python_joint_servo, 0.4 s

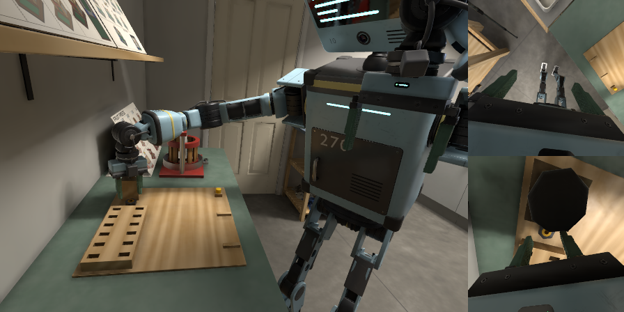R joints 82 48 -66 50 -105 83 93, 564 -513 61, 1 0 -100, -100 7 -1, 54. L joints 116 36 -68 108 107 -114 78, 402 159 384, 0 0 -100, 0 -100 0, 110. Torso joints 481. Base. Camera 852 258 494, -67 -66 -34, -72 69 8
right.servo_j([1.424, 0.841, -1.157, 0.872, -1.836, 1.448, 1.629])
right.gripper.move(0.054)
left.servo_j([2.017, 0.623, -1.178, 1.885, 1.873, -1.986, 1.353])
left.gripper.move(0.110)
torso.move(0.481)
base.move(0.000, 0.000, 0.000)

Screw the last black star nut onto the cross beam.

right.servo_j([1.382, 0.800, -1.162, 0.796, -1.839, 1.383, 1.596])
